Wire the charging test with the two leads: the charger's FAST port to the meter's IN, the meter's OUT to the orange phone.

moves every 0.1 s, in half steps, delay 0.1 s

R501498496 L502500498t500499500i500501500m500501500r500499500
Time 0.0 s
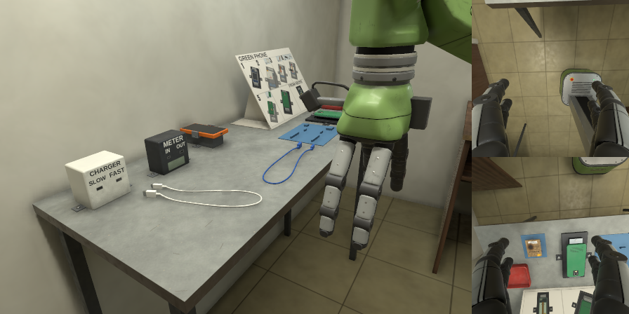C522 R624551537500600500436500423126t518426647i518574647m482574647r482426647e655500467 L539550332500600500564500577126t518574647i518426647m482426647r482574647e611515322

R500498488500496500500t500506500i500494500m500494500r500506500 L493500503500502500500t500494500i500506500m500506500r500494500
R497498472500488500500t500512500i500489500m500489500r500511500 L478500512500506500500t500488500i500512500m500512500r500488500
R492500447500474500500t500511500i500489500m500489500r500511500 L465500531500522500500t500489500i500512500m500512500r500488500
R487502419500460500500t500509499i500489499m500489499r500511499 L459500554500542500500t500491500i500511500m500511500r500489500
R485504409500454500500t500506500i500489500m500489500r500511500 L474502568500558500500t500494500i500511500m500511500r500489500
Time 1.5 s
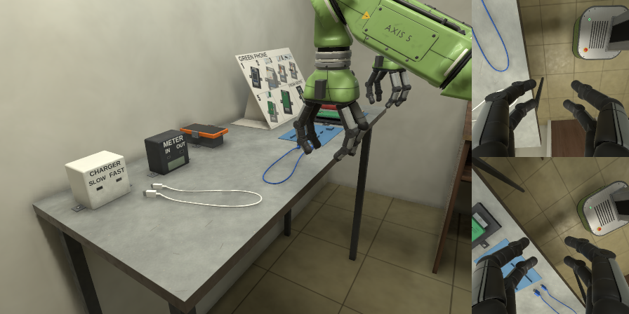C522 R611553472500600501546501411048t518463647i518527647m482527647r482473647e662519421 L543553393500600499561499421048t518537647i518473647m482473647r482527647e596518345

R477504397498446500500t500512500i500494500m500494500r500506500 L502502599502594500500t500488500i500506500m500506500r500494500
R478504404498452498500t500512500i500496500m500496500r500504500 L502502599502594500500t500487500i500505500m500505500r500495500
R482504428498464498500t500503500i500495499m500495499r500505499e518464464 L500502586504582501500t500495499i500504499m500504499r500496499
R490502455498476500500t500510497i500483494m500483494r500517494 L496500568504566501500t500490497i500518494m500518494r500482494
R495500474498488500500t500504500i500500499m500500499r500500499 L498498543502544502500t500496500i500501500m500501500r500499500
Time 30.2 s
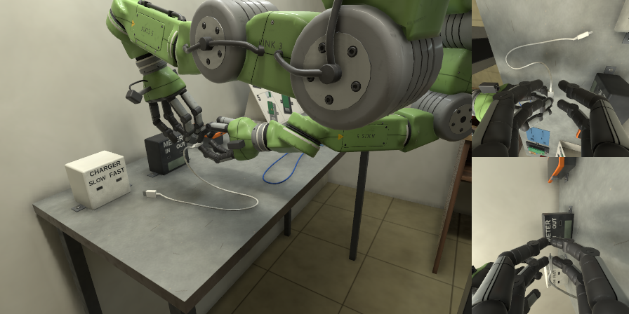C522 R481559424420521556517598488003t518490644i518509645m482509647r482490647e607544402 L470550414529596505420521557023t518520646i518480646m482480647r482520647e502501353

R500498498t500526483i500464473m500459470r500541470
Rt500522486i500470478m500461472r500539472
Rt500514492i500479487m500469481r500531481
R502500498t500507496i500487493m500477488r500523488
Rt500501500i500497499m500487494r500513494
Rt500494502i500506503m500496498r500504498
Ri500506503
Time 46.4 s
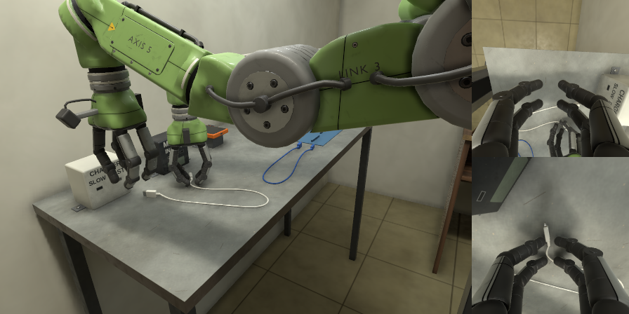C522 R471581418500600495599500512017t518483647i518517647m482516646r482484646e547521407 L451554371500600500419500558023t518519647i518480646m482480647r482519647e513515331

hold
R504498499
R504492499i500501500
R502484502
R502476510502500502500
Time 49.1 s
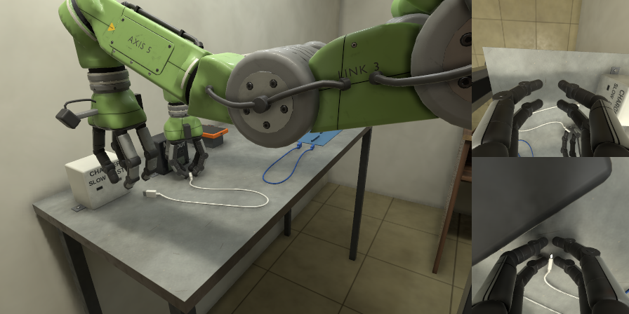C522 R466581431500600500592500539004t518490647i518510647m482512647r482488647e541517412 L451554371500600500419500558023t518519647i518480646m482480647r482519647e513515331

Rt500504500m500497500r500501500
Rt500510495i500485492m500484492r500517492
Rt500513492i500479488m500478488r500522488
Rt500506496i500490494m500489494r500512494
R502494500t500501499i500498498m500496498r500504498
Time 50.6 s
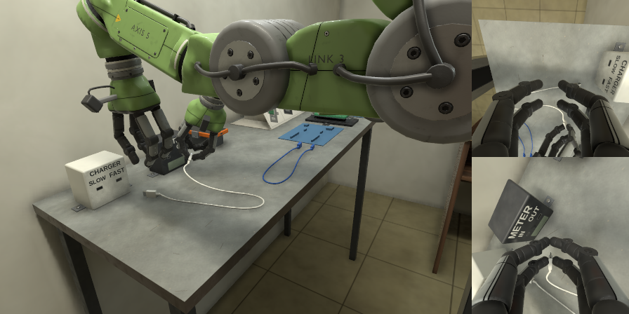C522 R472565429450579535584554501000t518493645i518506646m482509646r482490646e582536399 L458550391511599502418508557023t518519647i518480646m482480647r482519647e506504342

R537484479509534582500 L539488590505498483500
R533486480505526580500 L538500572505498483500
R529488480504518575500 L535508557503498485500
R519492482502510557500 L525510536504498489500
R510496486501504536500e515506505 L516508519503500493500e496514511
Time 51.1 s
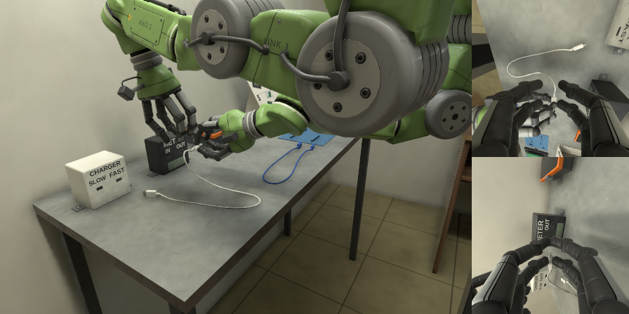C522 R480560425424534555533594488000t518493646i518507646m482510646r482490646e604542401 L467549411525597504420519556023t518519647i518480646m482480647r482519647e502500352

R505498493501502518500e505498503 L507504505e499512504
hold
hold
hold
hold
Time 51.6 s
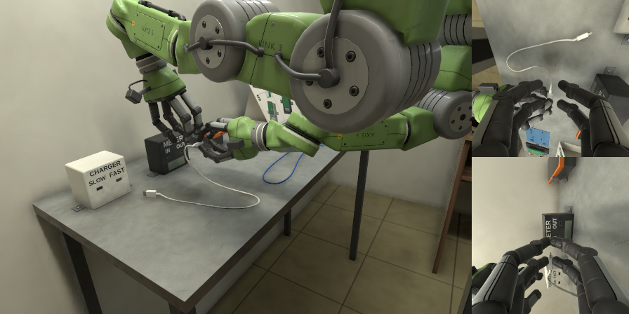C522 R481559424420521557517598488000t518493646i518507646m482509646r482490646e607543402 L469550414528596505420521557023t518519647i518480646m482480647r482519647e502501354

hold
hold
R502500498
hold
L502498500
R500498498
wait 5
L502508500500500498500
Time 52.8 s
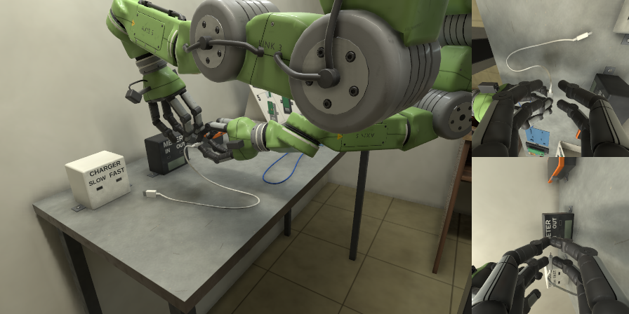C522 R481559423420521557517598488000t518493646i518507646m482509646r482490646e606543402 L469550414528596505420521557023t518519647i518480646m482480647r482519647e502501354

L504518501499500494500
L509526502497500493500
L511532502497500493500t500497500i500502500m500503500r500497500
L511530502497500494500t500495500i500504500m500505500r500495500
L508520500
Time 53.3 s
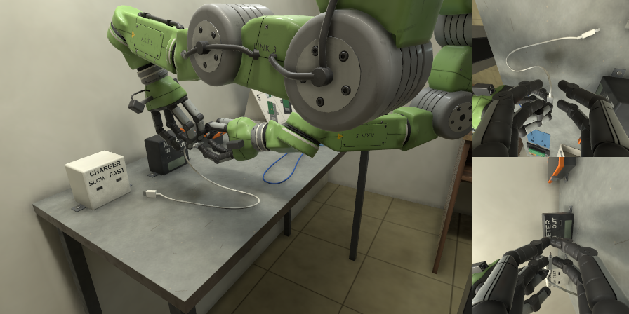C522 R481559423420521557517598488000t518493646i518507646m482509646r482490646e606543402 L471556415533594503422526556023t518519646i518480646m482480647r482519647e501503355

L506510499t500495500i500504500m500505500r500495500
Lt500495500i500504500m500505500r500495500
L502500500t500495500i500504500m500505500r500495500
L502500500t500495500i500504500m500501500r500495500
Lt500495500i500504500r500500499
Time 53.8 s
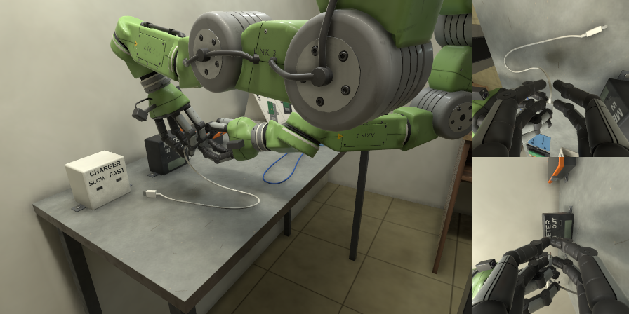C522 R481559423420521557517598488000t518493646i518507646m482510646r482490646e606543402 L472559415534594502422527556009t518511647i518486646m482486647r482513647e501505355

Rm500496498 Lt500495500i500504500r500500499
Rt500499500i500500499m500499499r500502499 Li500504500
Rt500493500i500507500m500504500r500496500 Lt500498500i500505500
R504498497t500489500i500511501m500508500r500492500 Li500505500
R508498499r500492500 Li500501499m500502499
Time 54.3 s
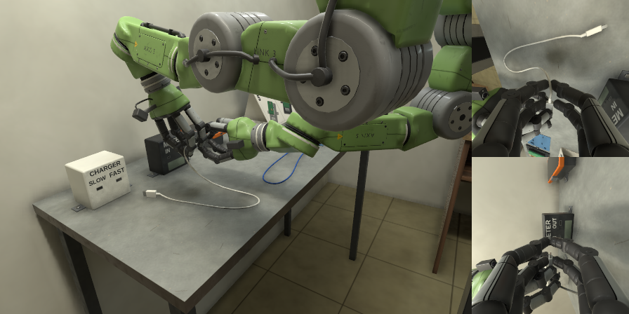C522 R481559423420521557517598488004t518490646i518509645m482512646r482489646e607543402 L472559415534594502422527556000t518505647i518491647m482486647r482513647e501505355

R517496503497500496500 Lt500490495i500513493m500515494r500486494
R530494511492500489500 L500500500498494500500t500479487i500528482m500531483r500470483
R543490524481500475500e529486493 L498500502495480505500t500470479i500540469m500543470r500458470
R550486538473502462500i500501500e519482480 L497502507490462512500
R547484546466502451500 L494506513487442517500
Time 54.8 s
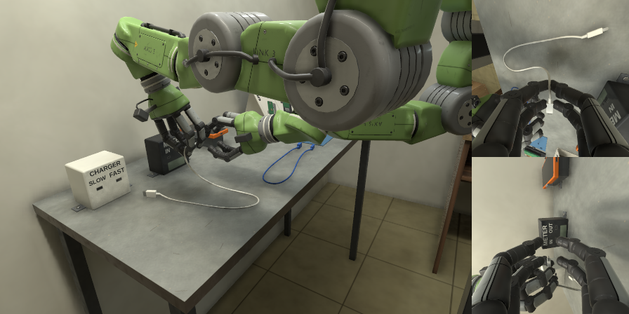C522 R488558428424537554530593478019t518482646i518518647m482518646r482482646e613539401 L471560416531595503416527546000t518503645i518494645m482489646r482511645e502505355

R542486551461500444500 L493510518486426521500
R538488552458498441500 L491516518486416523500
R539488554456498441500 L492518522490414524500
R537488556456500441500 L494522521496412523500
R537488556458502441500 L496526521500414520500
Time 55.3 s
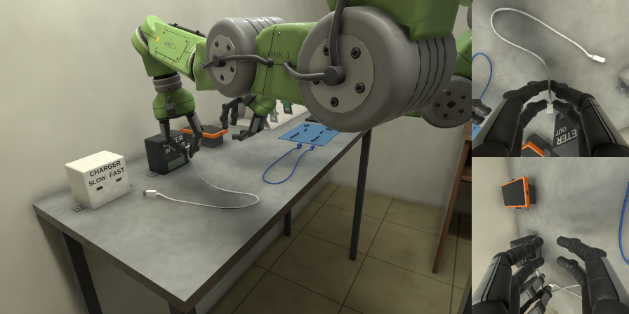C522 R500556442456585530569553451020t518482646i518518647m482518646r482482646e591531399 L468564421509599506404510474000t518503645i518493645m482489646r482511645e508508355

R539488556461502444500 L497530519504418520500
R536490552466502449500 L495530519507428517500
R530490541475500464500 L491524516507448513500
R521492527486500478500e465464533 L490518512505470507500
R512496512494500489500e481490518 L491510508503486504500
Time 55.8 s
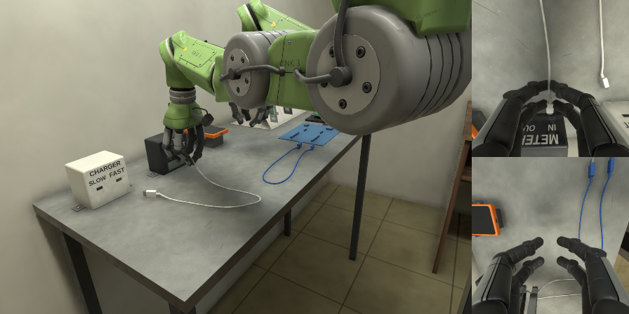C522 R509555454495600503582506443020t518482646i518518647m482518646r482482646e573516410 L466571426490599508436500423000t518503645i518493645m482489646r482511645e511511355

R507500503e489504508 L494502503e497500507
Re493504503 L498500500e498506502
hold
hold
R500498498
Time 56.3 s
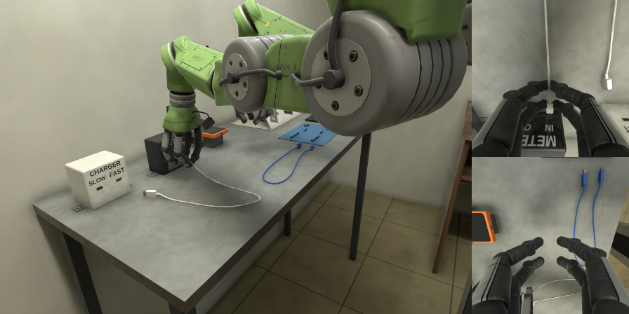C522 R511554455499600500582500443020t518482646i518518647m482518646r482482646e571515413 L464573428488599508441500419000t518503645i518493645m482489646r482511645e511512356

hold
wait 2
L498500498504500499500
L496500501506502499500
L494500503506504499500
L493500503506502501500
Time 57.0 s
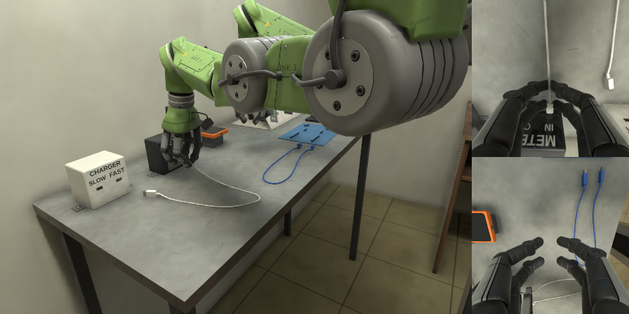C522 R511554455499600500582500443020t518482646i518518647m482518646r482482646e571515413 L463573429489599511440502420000t518503645i518493645m482489646r482511645e510513355

L491500504
L493500503502502500500
L491498506
L489496508500500500500
L486496511
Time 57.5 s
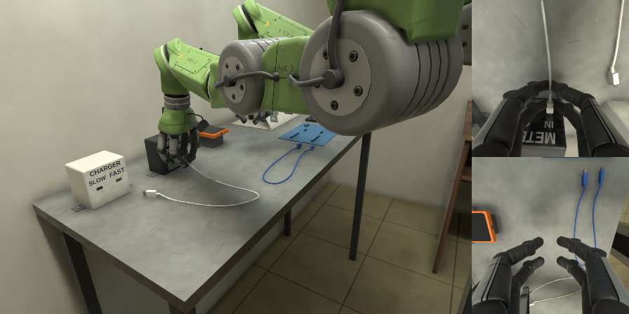C522 R511554455499600500582501443020t518482646i518518647m482518646r482482646e571515413 L461573430489598513439504421000t518503645i518493645m482489646r482511645e509513356

L484494513r500459472
L484494511
hold
L500496500
L504496497r500460472
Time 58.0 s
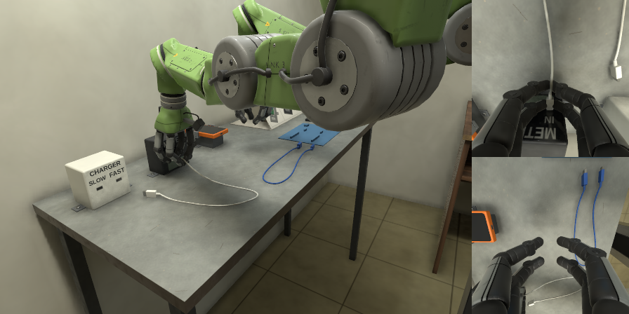C522 R511554455499600500582500443020t518482646i518518647m482518646r482482646e571515413 L459573432489599513439504421000t518503645i518493645m482489646r482511645e507512358

L503498495
L503500495
hold
hold
hold
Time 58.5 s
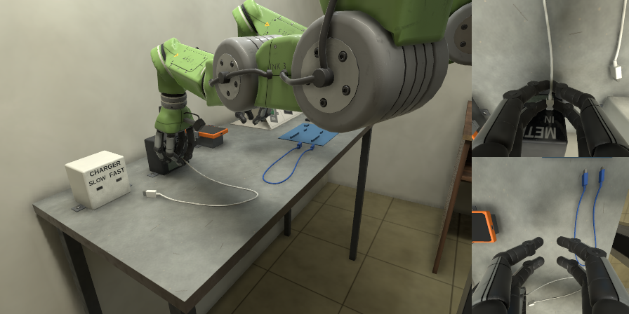C522 R511554456499600500582500443020t518482646i518518647m482518646r482482646e571515413 L459573432489598513439504421000t518503645i518493645m482489646r482511645e508512358

L502498498
L500498498t500472481i500539471m500540472
Lt500482488i500529481m500531481r500469482
Lt500501497i500507495m500510494r500491495
Lt500515501i500489501m500494500r500507501
Lt500515501i500486501m500491500r500510501
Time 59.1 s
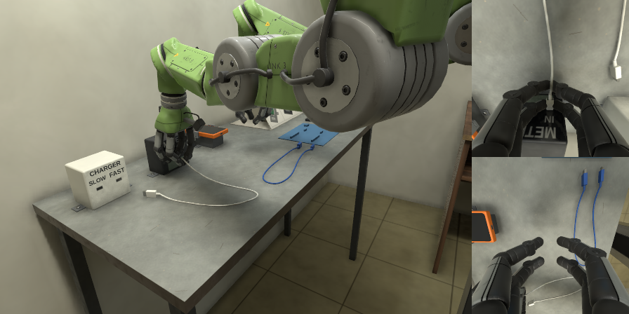C522 R511554455499600500582501443020t518482646i518518647m482518646r482482646e571515413 L459573431489598513439504421000t518504645i518494645m482488646r482511645e508512358

Lt500512502i500487503m500491501r500510502
Lm500494501r500506501
L507498495m500498501r500502501
L513498492498498500500i500499500m500501500r500499500
L518498486496498501500m500501500
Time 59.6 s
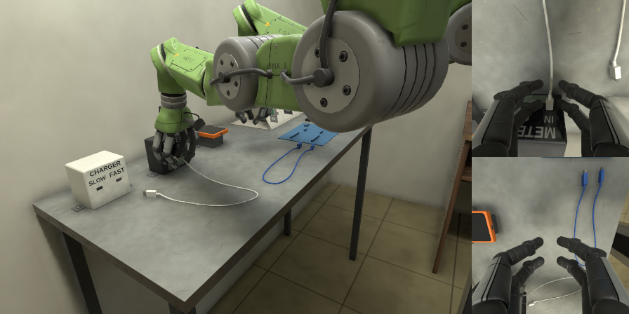C522 R511554455499600500582500443020t518482646i518518647m482518646r482482646e571515413 L459573431489598513439504421022t518519647i518481647m482479647r482521647e508512357

L519498484494498501500t500497500i500504500m500503500r500496500
L518498486t500495500i500505500m500505500r500494500
L515498491496500501500t500495500i500505500m500505500r500494500
Lt500495500i500506500m500505500r500494500
Lt500495500m500505500r500495500
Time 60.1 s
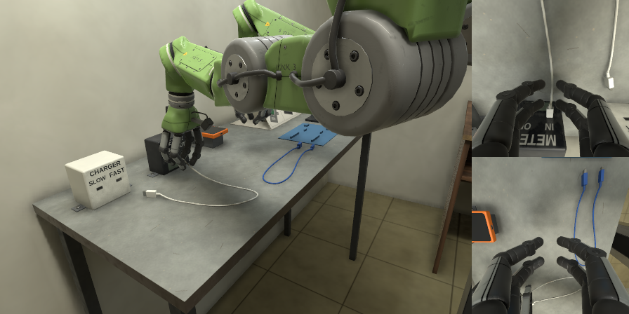C522 R511554455499600500582500443020t518482646i518518647m482518646r482482646e571515413 L464573428488599509440500420015t518515647i518485647m482484647r482516647e511512356

Lt500499499i500502499m500502499r500497499
Lt500494498i500509497m500509497r500490497
Lt500499500i500501500m500502500r500499500
hold
L496498501
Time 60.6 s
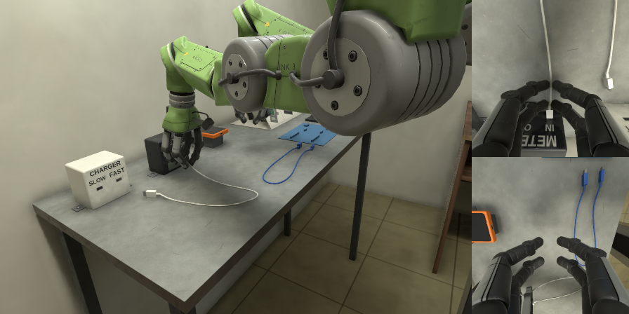C522 R511554455499600500582500443020t518482646i518518647m482518646r482482646e571515413 L464573428488599509440500420002t518510646i518491646m482490646r482509646e511512356

L491498506
L487496508
L487496508
L489496506
L494498501m500503499
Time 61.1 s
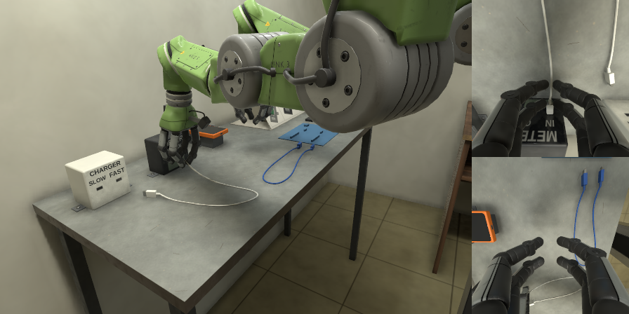C522 R511554455499600500582501443020t518482646i518518647m482518646r482482646e571515413 L461573430488599509440500420005t518510647i518490647m482487647r482513648e509511359

Lm500504499r500497498
L504498497
L511500492m500505499r500496498
L514500487
L512500490m500505498r500495498
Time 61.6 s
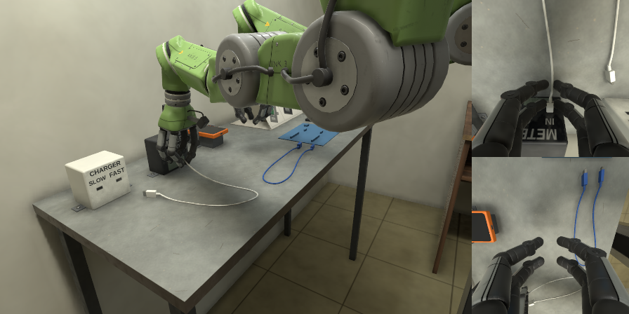C522 R511554456499600500582500443020t518482646i518518647m482518646r482482646e571515413 L461572430488599509440500420005t518510647i518490647m482487647r482513647e509511358

L507500493m500506498
L503500495r500495498
L502500498r500496499
hold
hold
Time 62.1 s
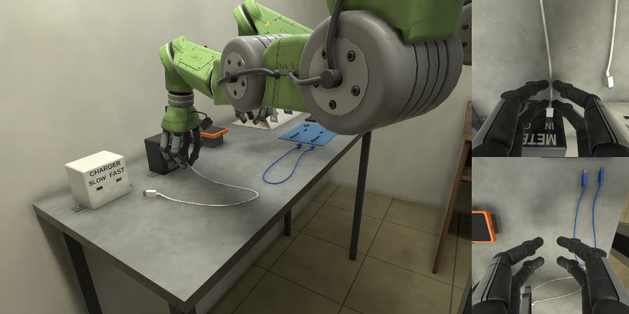C522 R511554455499600500582500443020t518482646i518518647m482518646r482482646e571515413 L463573429488599509440500420005t518510647i518490647m482491646r482510646e510512357

hold
Lt500497500i500503500m500502499r500499500
L500498500t500495500i500505500m500501500r500501500
L496498503t500495500i500505500m500500501
L491496504t500495500i500506500m500499500r500501500
L487494507t500494499i500507499
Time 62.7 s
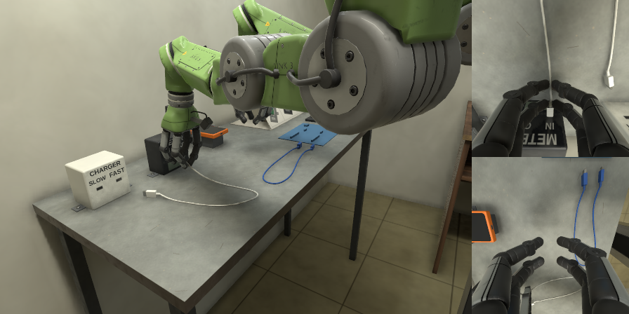C522 R511554455499600500582501443020t518482646i518518647m482518646r482482646e571515413 L463573429488599509440500420000t518507647i518492647m482490647r482511646e510512357

L485494509t500493499i500508499m500501499
L489498508t500491496i500512494m500513495r500490496
L493496505t500479488i500529482m500530485r500473486
Lt500469479i500542468m500543471r500459473
Lt500468477i500543465m500545467r500456469
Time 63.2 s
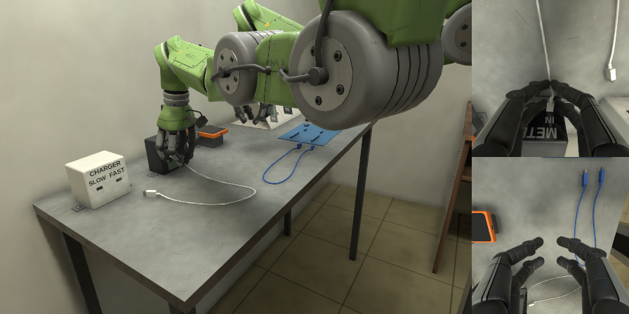C522 R511554456499600500582500443020t518482646i518518647m482518646r482482646e571515413 L460572431488599508440500420000t518504647i518495647m482490647r482512646e508511359

Lt500469478
hold
hold
L502498498
L504498497
hold
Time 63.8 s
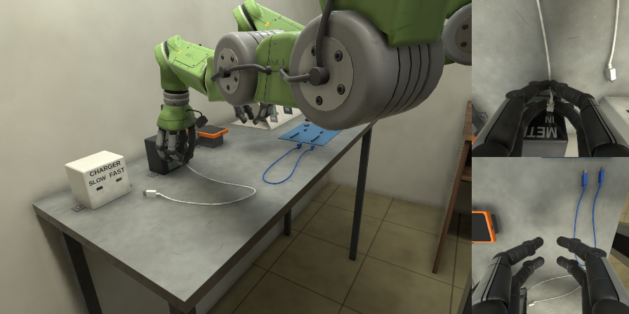C522 R511554456499600500582500443020t518482646i518518647m482518646r482482646e571515413 L460572431488599509440500420000t518504646i518494647m482490647r482512646e508511359

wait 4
Lt500473481i500540470m500540472r500460474
L500498498t500488491i500521486m500523487r500477488
Lt500508498i500497497m500500497r500498498
Lt500514500i500487500m500492500r500507500
Lt500515501i500484501m500491500r500508500
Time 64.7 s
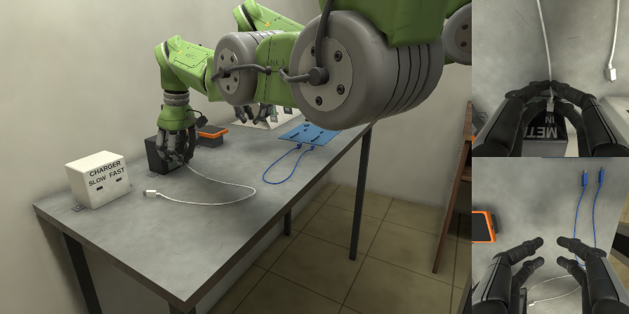C522 R511554455499600500582500443020t518482646i518518647m482518646r482482646e571515413 L460572431488599509440500420000t518506645i518495645m482489646r482512646e508511359

Lt500511502i500486502m500491501r500508501
Lt500503501i500494501m500496501r500503501
Lt500499500i500499500m500499500
Lt500498500i500501500m500501500r500499500
hold
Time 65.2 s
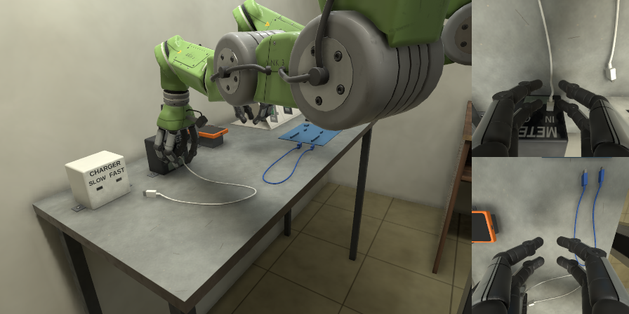C522 R511554455499600500582500443020t518482646i518518647m482518646r482482646e571515413 L460572431488599509440500420023t518519647i518480647m482480647r482520647e508511359

Li500501500m500501500
Li500501500m500501500
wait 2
L507498495
L512496490t500497500i500502500m500503500r500497500
L514496485t500495500i500505500m500505500r500495500
L514496485t500495500m500505500r500495500
L508496490t500495500i500505500m500505500r500495500
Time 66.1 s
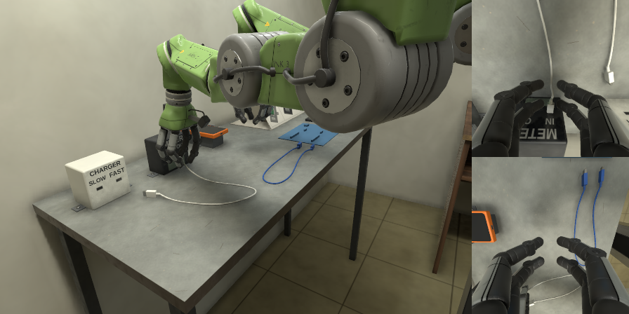C522 R511554456499600500582500443020t518482646i518518647m482518646r482482646e571515413 L462572429488599509440500420017t518516647i518483646m482483647r482517647e509511357

L503498495t500495500i500505500m500505500r500495500
Lt500495500i500505500m500505500r500495500
Lt500495500i500505500m500505500r500495500
Lt500495500i500505500m500505500r500495500
Lt500496500i500505500m500506500r500494500
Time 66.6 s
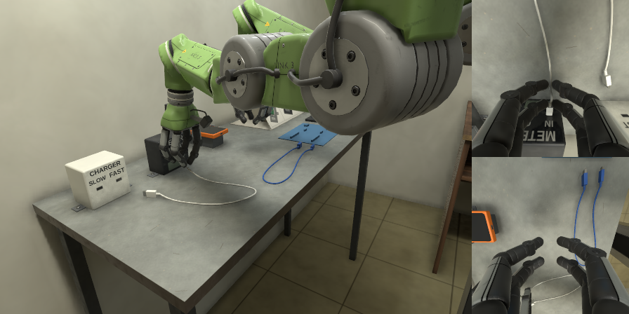C522 R511554456499600500582500443020t518482646i518518647m482518646r482482646e571515413 L463572428488599509440500420003t518508647i518490647m482490647r482510647e510511356

Lt500495500i500505500m500501499r500499499
L498500500t500494500i500506500
L494500503i500507499
L493500505t500495498i500507497m500507498r500493498
L491500506t500486492i500521488m500521491r500479491
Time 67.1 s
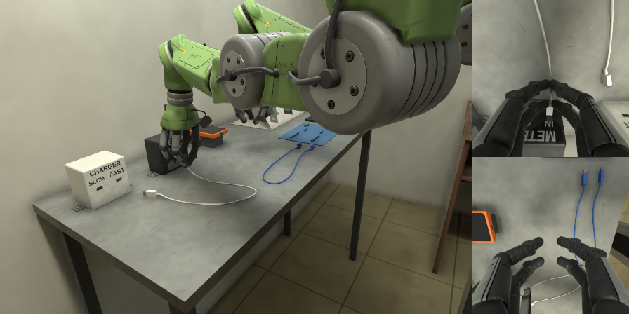C522 R511554455499600500582501443020t518482646i518518647m482518646r482482646e571515413 L463572429488599509440500420000t518505648i518492649m482490647r482510647e510511357

L489498508t500475484i500536476m500536479r500465479
Lt500468476i500545464m500544466r500456467
hold
Lm500543467
Lt500470478
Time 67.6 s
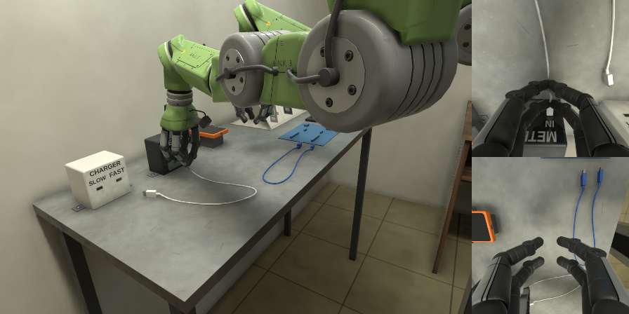C522 R511554455499600500582501443020t518482646i518518647m482518646r482482646e571515413 L463572429488599508440500420000t518502646i518493647m482493646r482507646e509511358

L489498506t500473482i500541470m500539473r500462473
Lt500477485i500536476m500534478r500467478
Lt500481488i500531481m500529483r500472483
Lt500485492i500525486m500523488r500477488
Lt500489494i500519490m500517492r500483492
Lt500493497i500512495m500511496r500490496
Lm500510496r500490496
Lm500511495
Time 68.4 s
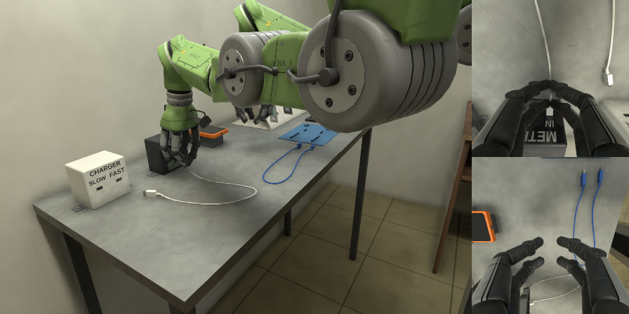C522 R511554455499600500582501443020t518482646i518518647m482518646r482482646e571515413 L462572429488599508440500420000t518503647i518493648m482492647r482507647e509511358

Lt500491496i500514494m500513495r500488495
Lt500490496i500515493m500514494r500486494
Lt500489495i500517492m500516493r500485493
Lt500488494i500518491m500517492r500484492
Lt500487493i500519490m500518491r500483491
Lt500486493i500521489m500519490r500481491
Lt500486493i500522489m500521490r500480491
Lt500485492i500523488m500522489r500479490
Lt500484491i500524486m500523488r500478488
Lt500483491i500525486m500524487r500477487
L491498504t500486493i500522489m500520490r500481490
L496498501t500491496i500515493m500514494r500487495
L500498498t500493497i500512495m500511496r500491496
L504498497500500500500r500490496
L505498495
hold
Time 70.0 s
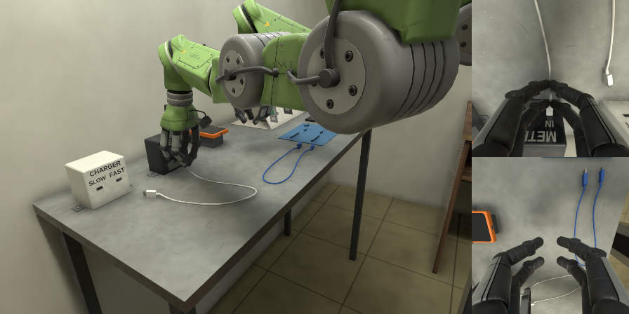C522 R511554456499600500582500443020t518482646i518518647m482518646r482482646e571515413 L463572429488599509440500420000t518504647i518493648m482492647r482508647e510511357

hold
L504500497
hold
hold
hold
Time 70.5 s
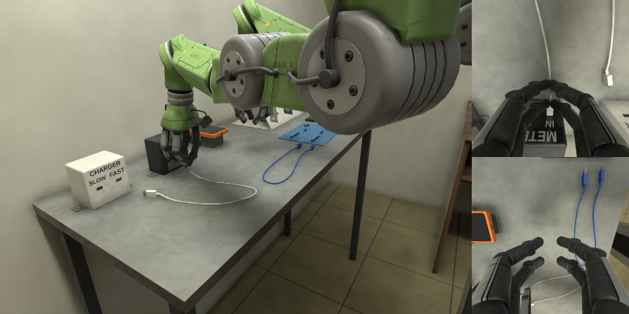C522 R511554455499600500582500443020t518482646i518518647m482518646r482482646e571515413 L463572429488599509440500420000t518504647i518493648m482493647r482508647e510511357

hold
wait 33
R502498498500492500500t500499500 Lt500494497i500510495m500509496r500491496
R500498500500482500500 Lt500502499i500502497m500500498r500500498
R496500501500468500500 Lt500513499i500491498m500490499r500509499
R494500501500454500500 Lt500516499i500486499m500487499r500513499
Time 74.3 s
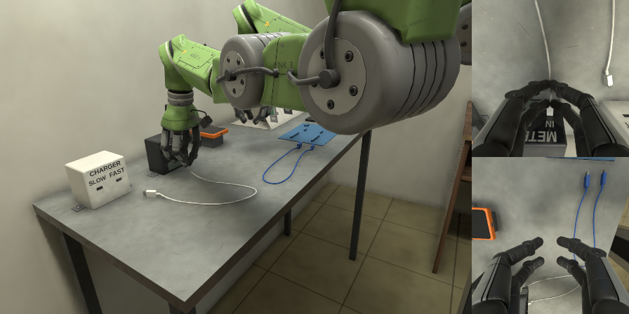C522 R511554456500600500585500448021t518481646i518518647m482518646r482482646e571515413 L463572429488599509440500420000t518505647i518493647m482492647r482508647e510511357

R494498501500448500500e491498506 L501494496t500514500m500487500r500514500e498498502
R491498498502444500500 L503486495r500508501e500496500
R480500490502442500500 L512466490500502500500m500497500e507494493
R465502478500444500500e492494501 L521446480498508500500e511486484
R441506458500444500500e464502503 L520438456496520501500
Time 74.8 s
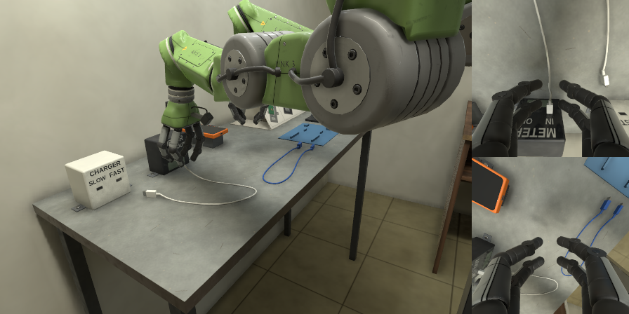C522 R506555455500600500600500500021t518481646i518518647m482518646r482482646e568512413 L465567427488599509439500421027t518521647i518479647m482479646r482522647e512510355

R420510442500442500500e453502499 L512440433494534499500e508494478
R406512430500442502500e444492494 L491460408491550498500e507516452
R398512423500444502500e469492496 L470478392490562500500e502528447
R395512420500444502500 L456490382488568500500
R396512422500444502500 L451494381487570498500
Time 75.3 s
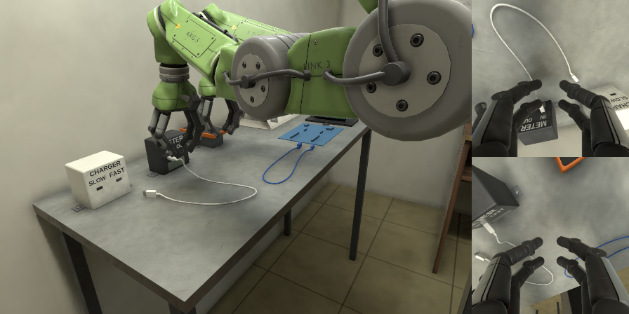C522 R483558438501600500585499552021t518481646i518518647m482518646r482482646e552510412 L463556405491599507412495453027t518521647i518479647m482479646r482522647e515514340

R398512421498444502500 L451496381489570498500
R401514419498442502500 L452496383489568498500
R404512420499442504500 L452496383489568498500
R408514424499444504500 L452496387491570496500
R420520433499450504500 L453496393493566495500
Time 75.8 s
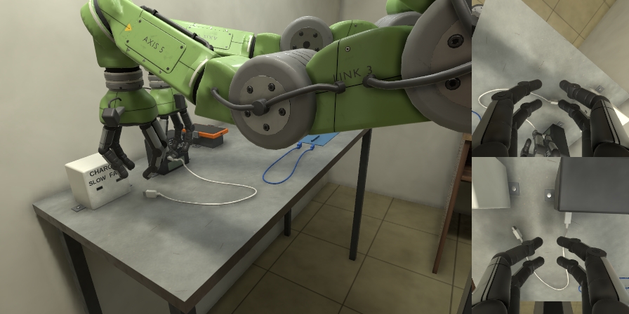C522 R456562416502600500545499589021t518481646i518518647m482518646r482482646e529503406 L450555373496600503402496517027t518521647i518479647m482479646r482522647e513516331

R435526447499458504500 L457496402493560497500
R455524464499472504500 L470496426494546499500
R474518478499484504500 L483498452496530499500
R490510492 L494498477498516500500
R500502498 Le498494500
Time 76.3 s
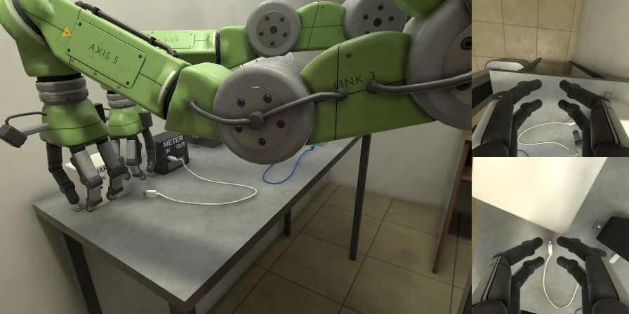C522 R442568405502600500518500598021t518481646i518518647m482518646r482482646e519498402 L441555354500600501417500556027t518521647i518479647m482479646r482522647e510517327

Re502504500
hold
hold
hold
hold
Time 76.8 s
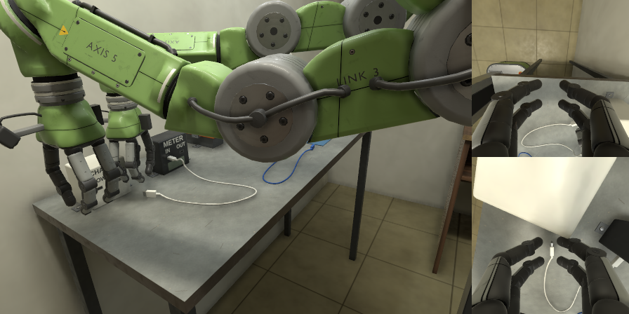C522 R442569404500600500518500598021t518481646i518518647m482518646r482482646e519499402 L441554353500600501418499558027t518521647i518479647m482479646r482522647e510517327

hold
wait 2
R504496501 L504498501
R505496503 L505498503
hold
R504498501
